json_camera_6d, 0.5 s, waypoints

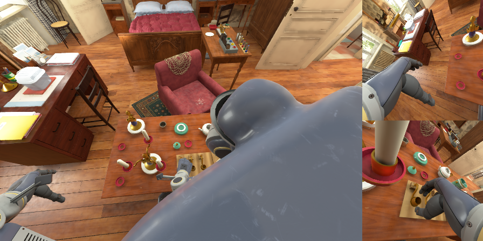R 4 290 728, 0 54 84, 20 -83 53, 40, tips 15 19 124, 24 74 126, 6 74 126, -10 40 66, -22 39 59. L -445 231 428, 0 54 84, 71 60 -38, 96, tips 15 12 123, 21 -106 124, 4 -106 125, -13 -107 122, -28 -104 102. Base. Head -45 57. Camera 871, 0 -54 -84
{"right": {"position": [0.004, 0.290, 0.728], "rotation": [-0.980, -0.169, 0.107, 0.200, -0.826, 0.527], "gripper": 0.040, "thumb": [0.015, 0.019, 0.124], "index": [0.024, 0.074, 0.126], "middle": [0.006, 0.074, 0.126], "ring": [-0.010, 0.040, 0.066], "little": [-0.022, 0.039, 0.059]}, "left": {"position": [-0.445, 0.231, 0.428], "rotation": [0.708, -0.595, 0.380, 0.706, 0.595, -0.383], "gripper": 0.096, "thumb": [0.015, 0.012, 0.123], "index": [0.021, -0.106, 0.124], "middle": [0.004, -0.106, 0.125], "ring": [-0.013, -0.107, 0.122], "little": [-0.028, -0.104, 0.102]}, "base": [0.000, 0.000, 0.000], "head": [-0.785, 1.001]}

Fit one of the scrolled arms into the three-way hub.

{"right": {"position": [0.004, 0.301, 0.752], "rotation": [-0.987, -0.138, 0.081, 0.160, -0.831, 0.533], "gripper": 0.034, "thumb": [0.015, 0.024, 0.124], "index": [0.024, 0.070, 0.126], "middle": [0.006, 0.070, 0.126], "ring": [-0.010, 0.040, 0.066], "little": [-0.021, 0.039, 0.059]}, "left": {"position": [-0.445, 0.231, 0.428], "rotation": [0.708, -0.595, 0.381, 0.706, 0.595, -0.383], "gripper": 0.096, "thumb": [0.015, 0.012, 0.123], "index": [0.021, -0.106, 0.124], "middle": [0.004, -0.106, 0.125], "ring": [-0.013, -0.107, 0.122], "little": [-0.028, -0.104, 0.102]}, "base": [0.000, 0.000, 0.000], "head": [-0.784, 1.001]}
